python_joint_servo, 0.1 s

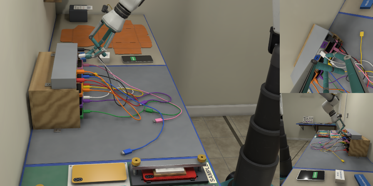R joints 85 69 -99 102 -130 60 70, 617 -409 1031, 56 -22 -80, -75 29 -60, 31, tips 0 53 154, 6 1 199, -6 1 199. Torso joints 519. Base. Camera 1068 762 1596, -44 -74 -50, -87 48 5
arm.servo_j([1.483, 1.197, -1.733, 1.787, -2.276, 1.039, 1.218])
arm.gripper.move(0.031)
arm.move_thumb(0.000, 0.053, 0.154)
arm.move_index(0.006, 0.001, 0.199)
arm.move_middle(-0.006, 0.001, 0.199)
torso.move(0.519)
base.move(0.000, 0.000, 0.000)

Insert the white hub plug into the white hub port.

arm.servo_j([1.488, 1.184, -1.729, 1.753, -2.250, 1.035, 1.189])
arm.gripper.move(0.026)
arm.move_index(0.005, 0.005, 0.201)
arm.move_middle(-0.005, 0.005, 0.201)
